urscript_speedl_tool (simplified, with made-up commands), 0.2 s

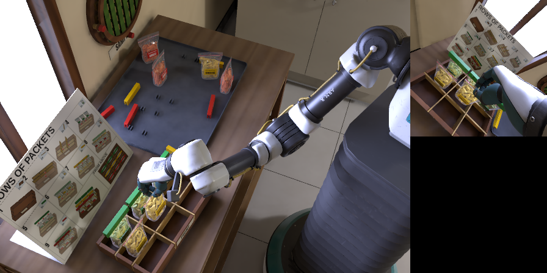R -133 1057 562, -2 100 -4, -97 -1 26, 0, tips 18 45 123, 21 58 123, 5 54 120, -10 40 66, -22 39 60. Base. Camera 2044, 0 82 58, 100 0 0

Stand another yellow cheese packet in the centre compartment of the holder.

speedl(in_tool([-0.004, 0.002, 0.053, 0.00, 0.00, 0.00]), a=5)
rq_move(255)
set_thumb([0.000, 0.000, 0.000])
set_index([0.000, 0.000, 0.000])
set_middle([0.000, 0.000, 0.000])
set_ring([0.000, 0.000, 0.000])
set_little([0.000, 0.000, 0.000])
set_base([0.000, 0.000, 0.00])
